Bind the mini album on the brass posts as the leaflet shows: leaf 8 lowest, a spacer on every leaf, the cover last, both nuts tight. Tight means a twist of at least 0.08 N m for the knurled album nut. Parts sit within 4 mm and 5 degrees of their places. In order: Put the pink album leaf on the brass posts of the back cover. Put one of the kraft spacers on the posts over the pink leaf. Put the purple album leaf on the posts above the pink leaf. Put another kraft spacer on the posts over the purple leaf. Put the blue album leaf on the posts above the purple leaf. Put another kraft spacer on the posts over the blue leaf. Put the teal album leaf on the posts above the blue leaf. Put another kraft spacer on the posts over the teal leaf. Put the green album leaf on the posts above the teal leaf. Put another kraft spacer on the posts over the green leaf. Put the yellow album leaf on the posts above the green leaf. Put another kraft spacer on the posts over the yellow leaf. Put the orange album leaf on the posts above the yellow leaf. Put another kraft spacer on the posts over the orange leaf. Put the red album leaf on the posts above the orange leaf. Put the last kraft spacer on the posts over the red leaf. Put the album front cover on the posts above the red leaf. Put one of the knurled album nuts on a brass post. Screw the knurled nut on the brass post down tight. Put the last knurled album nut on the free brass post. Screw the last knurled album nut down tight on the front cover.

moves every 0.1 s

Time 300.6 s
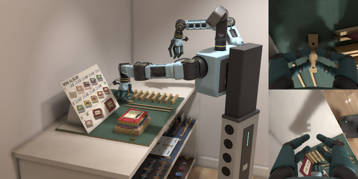C519 R565659875489598517555520419016t519484631i519516631m481516631r481484631e646604849 L479717810501600501555499583009t519513609i519487609m481488609r481513609e504649737

L512466457504513496500
L514462451505515495500
L515460448505516495500
L515460448504516494500
L515461450503516494500
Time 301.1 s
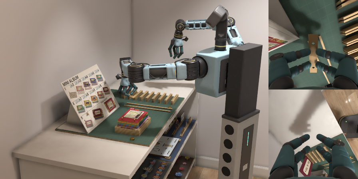C519 R564658874489598517555520419016t519484631i519516631m481516631r481484631e646604849 L485702790506600508571490569009t519513609i519487609m481488609r481513609e497643711

L514464454503515494500e502486454
L512471462502512495500
L509478472502509496500
L505487483
L503493492
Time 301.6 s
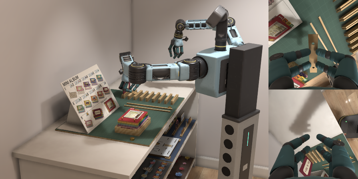C519 R564658874489598517555520419016t519484631i519516631m481516631r481484631e646604849 L489691775513599510581483556009t519513609i519487609m481488609r481513609e499639695

hold
hold
hold
B500500501
B500500507
